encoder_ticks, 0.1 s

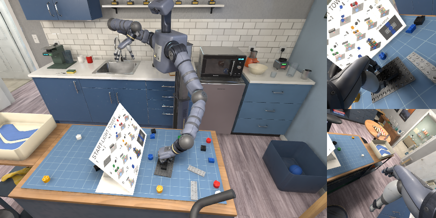R joints 112 16 -79 126 82 -104 107, 373 11 447, 0 0 -100, 100 0 0, 96, tips 15 -12 123, 21 106 124, 4 106 125, -13 107 122, -28 104 102. L joints -8 53 23 54 91 -75 -88, 349 631 43, 0 -2 -100, -80 60 -1, 13, tips 15 -28 124, 15 -68 125, 6 -45 62, -10 -43 56, -22 -41 51. Torso joints 904. Base. Camera 600 1169 819, -33 -75 -57, -91 41 -1
3321,2234,1148,3481,2979,869,3269,96,15,-12,123,21,106,124,4,106,125,-13,107,122,-28,104,102,1958,2650,2310,2663,3089,1199,1044,13,15,-28,124,15,-68,125,6,-45,62,-10,-43,56,-22,-41,51,904,0,0,2048

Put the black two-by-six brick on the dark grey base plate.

3321,2234,1148,3481,2979,869,3268,96,15,-12,123,21,106,124,4,106,125,-13,107,122,-28,104,102,1965,2648,2305,2654,3086,1201,1037,0,18,-64,109,21,-31,108,6,-45,62,-11,-43,56,-22,-41,51,904,0,0,2048
